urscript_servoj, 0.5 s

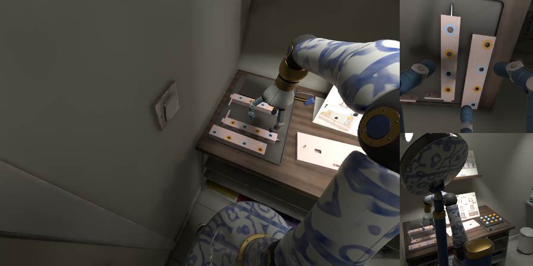R joints -8 17 12 96 -1 69 -139, 471 144 155, -5 4 -100, -93 37 6, 82, tips 0 -52 147, 41 24 147, -41 24 147. Torso joints 468. Base. Head 26 55. Camera 4 183 641, 51 25 -82, 44 -90 0
servoj([-0.1332, 0.3014, 0.2122, 1.6813, -0.0103, 1.1987, -2.4221])
rq_move(108)
set_thumb([0.000, -0.052, 0.147])
set_index([0.041, 0.024, 0.147])
set_middle([-0.041, 0.024, 0.147])
set_torso([0.468])
set_base([0.000, 0.000, 0.0000])
set_head([0.4563, 0.9641])

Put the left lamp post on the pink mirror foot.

servoj([-0.2120, 0.4578, 0.2835, 1.6691, -0.1472, 1.0263, -2.6163])
rq_move(145)
set_thumb([0.000, -0.039, 0.146])
set_index([0.028, 0.016, 0.145])
set_middle([-0.028, 0.016, 0.145])
set_base([0.000, 0.000, 0.0001])
